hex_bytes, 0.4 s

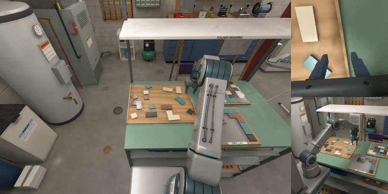R 334 651 677, 0 100 3, 100 0 -6, 48. Base. Camera 717, 0 72 69, 100 0 0

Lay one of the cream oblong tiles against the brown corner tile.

A915778537F97BA83490D800800800
